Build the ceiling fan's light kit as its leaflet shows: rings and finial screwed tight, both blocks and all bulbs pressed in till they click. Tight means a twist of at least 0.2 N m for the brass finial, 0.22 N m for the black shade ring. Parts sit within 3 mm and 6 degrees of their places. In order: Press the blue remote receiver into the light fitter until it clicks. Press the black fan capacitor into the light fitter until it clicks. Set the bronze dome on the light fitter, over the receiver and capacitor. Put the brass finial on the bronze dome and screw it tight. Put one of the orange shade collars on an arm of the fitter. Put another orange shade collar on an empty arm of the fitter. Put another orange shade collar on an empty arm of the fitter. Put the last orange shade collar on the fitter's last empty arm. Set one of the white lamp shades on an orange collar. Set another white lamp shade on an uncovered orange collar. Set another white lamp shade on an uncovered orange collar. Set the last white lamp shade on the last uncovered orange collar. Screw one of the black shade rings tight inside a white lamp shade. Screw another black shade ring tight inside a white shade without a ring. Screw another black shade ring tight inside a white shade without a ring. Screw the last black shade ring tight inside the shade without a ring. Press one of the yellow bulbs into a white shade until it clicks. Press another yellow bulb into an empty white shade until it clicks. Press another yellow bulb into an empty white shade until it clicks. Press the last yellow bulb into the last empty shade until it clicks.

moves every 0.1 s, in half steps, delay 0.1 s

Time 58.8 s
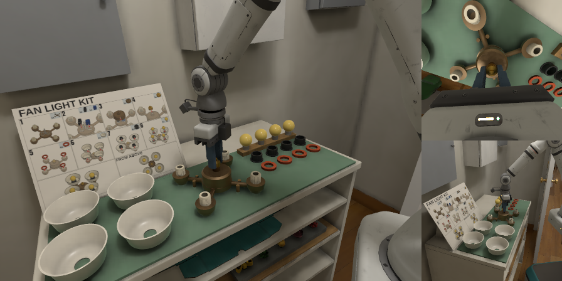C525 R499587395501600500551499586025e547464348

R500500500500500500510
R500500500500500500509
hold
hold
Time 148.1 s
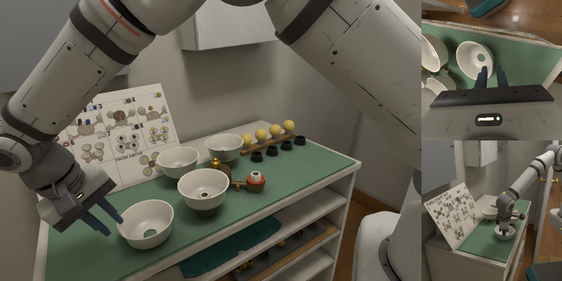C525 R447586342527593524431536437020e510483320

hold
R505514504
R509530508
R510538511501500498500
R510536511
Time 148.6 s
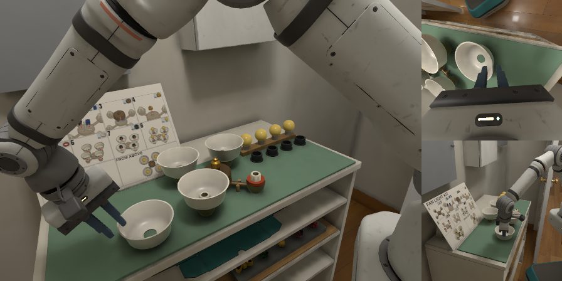C525 R448589343527593524431536437020e510483321

R509532508
R509526508
R507516505
hold
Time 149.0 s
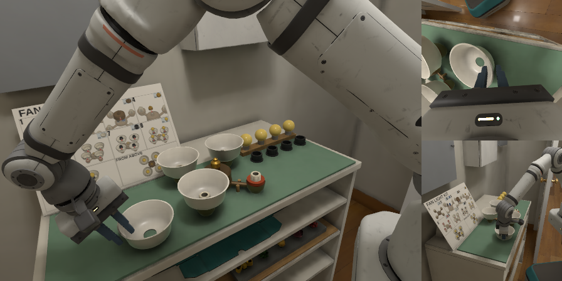C525 R450596345527593524431537437020e508485322

hold
hold
R500498500500500500480
hold
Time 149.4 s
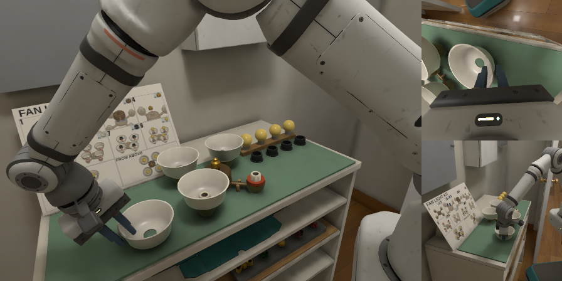C525 R450597345527593524431537437020e507486322

hold
hold
hold
hold
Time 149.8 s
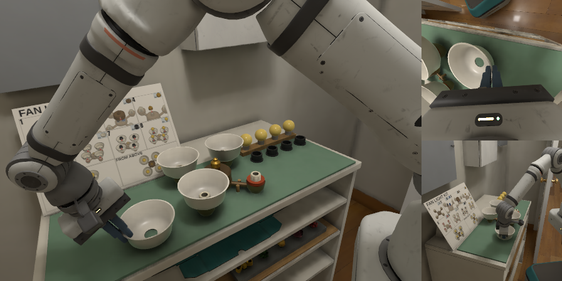C525 R450596345527593524431537437002e508486322

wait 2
R500474500
R502444501
R511412505
R521398511
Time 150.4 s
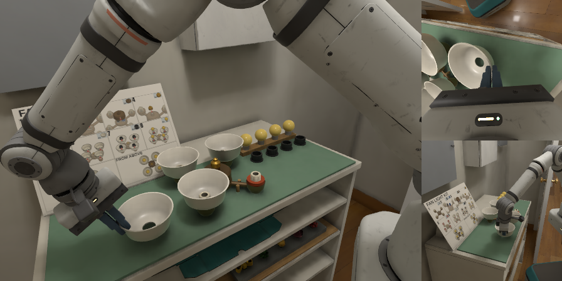C525 R450589345527593524431536437002e510483322

R539398521
R560412533500498500500
R583442545
R599470554
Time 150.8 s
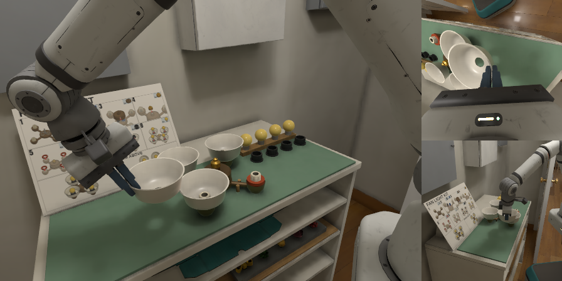C525 R461569351526593524431536437002e523471322

R604494556
R606504557
R610510558501498498500
R610510558
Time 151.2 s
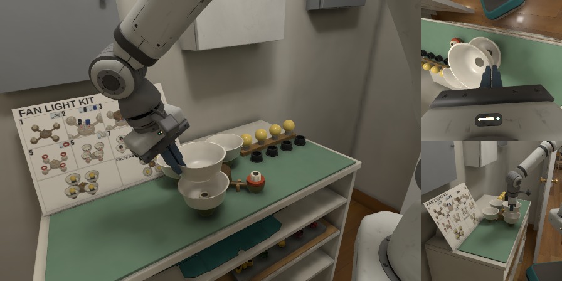C525 R483568363526593524431536436002e540461325

R607510559
R605512559
R597524553503498499500
R583534545
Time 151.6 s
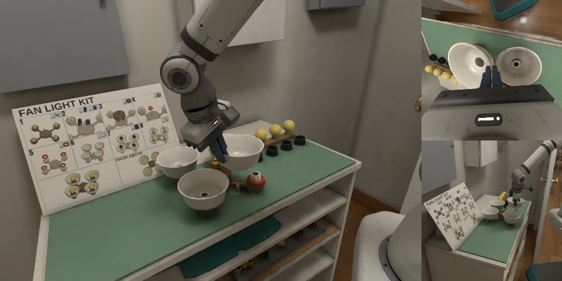C525 R507571375526593524432536436002e553456328

R552536527
R521530511
R503522503
R499516502
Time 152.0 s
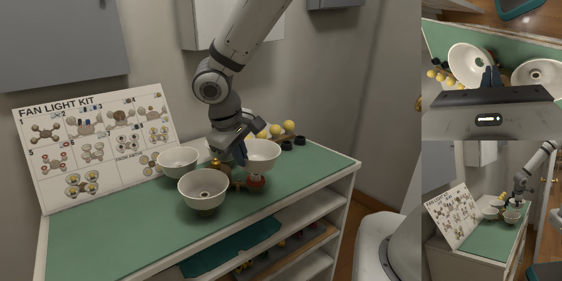C525 R516578380526593525433536436002e556456330

R500510500
R500506500
hold
R500502500
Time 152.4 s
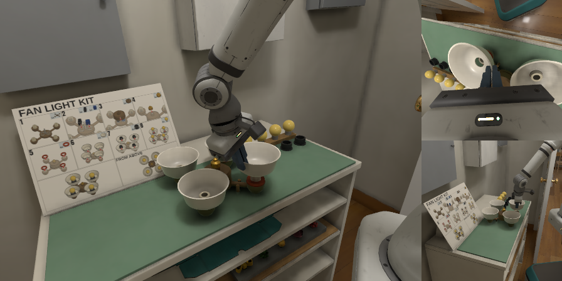C525 R516580380526593525433536436002e554457332

hold
hold
hold
R499506497498500499500
R499514497496500498500
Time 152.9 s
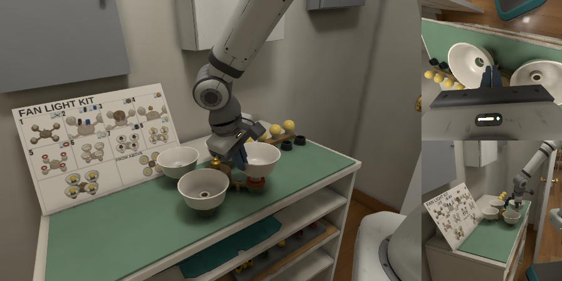C525 R516580380526593525433536435002e553457332

R499514497
R500508500
R500510500
R500516500
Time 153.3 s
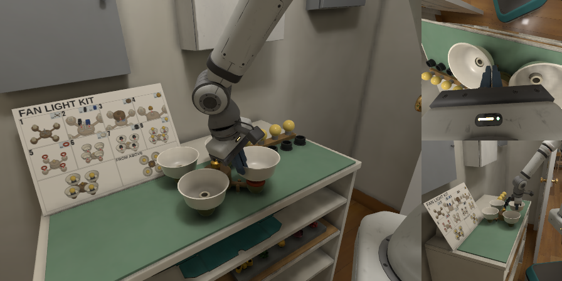C525 R516583380527593524433536435002e551458333

R500522500
R501520498
R501512498
hold
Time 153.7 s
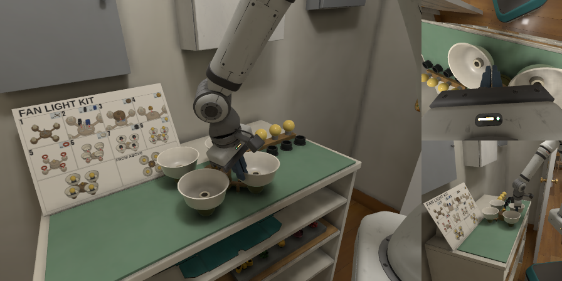C525 R516587380527593524433536435002e549459335

R502502501498500499500
hold
hold
R502502501500500500517
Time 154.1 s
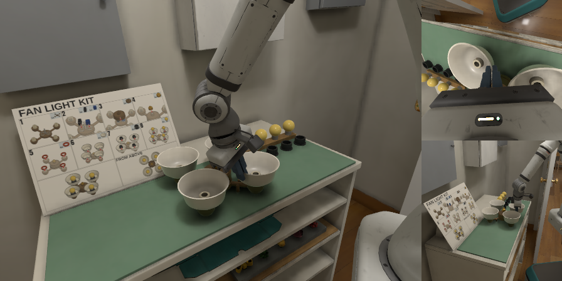C525 R516587380527593524433536435002e548459335

hold
hold
hold
hold
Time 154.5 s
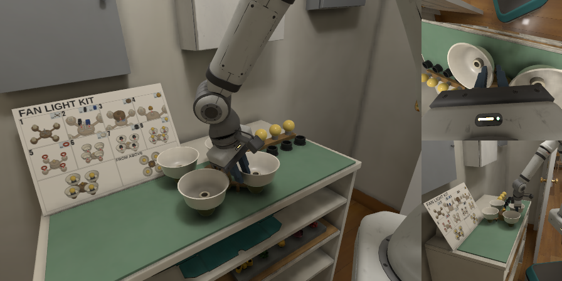C525 R516587380527593524433536435019e548460335

hold
R493474495500500500531
R490448493
R510432513497496501500
R535434541494492504500
